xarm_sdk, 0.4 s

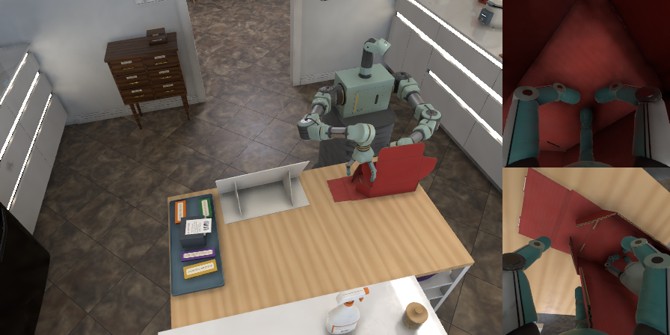R 539 -225 129, 3 14 -99, 12 98 14, 117, tips 0 -66 147, 57 33 147, -64 22 146. L 556 -70 -4, 1 1 -100, 34 94 1, 24, tips 0 22 127, 17 -9 126, -16 -9 127. Base. Camera 1558 -893 1370, -69 9 -72, 21 97 -8
right.set_servo_cartesian([539.5, -225.2, 128.7, 172.1, 0.5, 173.2])
right.set_gripper_position(698)
right.move_thumb(0.0, -66.0, 146.6)
right.move_index(57.0, 33.1, 146.9)
right.move_middle(-63.7, 21.5, 145.5)
left.set_servo_cartesian([555.7, -70.2, -3.8, 179.4, 0.7, 159.9])
left.set_gripper_position(143)
left.move_thumb(0.0, 22.2, 127.0)
left.move_index(17.0, -8.8, 126.3)
left.move_middle(-16.2, -9.1, 126.7)
base.move(0.0, 0.0, 0.0)

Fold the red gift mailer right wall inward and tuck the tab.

right.set_servo_cartesian([537.8, -279.9, 133.0, 171.9, 0.1, 174.6])
right.set_gripper_position(695)
right.move_thumb(0.0, -66.2, 147.1)
right.move_index(57.0, 33.3, 146.9)
right.move_middle(-54.0, 37.2, 147.0)
left.set_servo_cartesian([555.2, -69.6, -18.6, 179.7, 0.2, 159.7])
left.set_gripper_position(229)
left.move_thumb(0.0, 27.6, 132.8)
left.move_index(23.2, -13.3, 132.3)
left.move_middle(-23.2, -13.4, 132.8)
base.move(0.0, 0.1, 0.0)
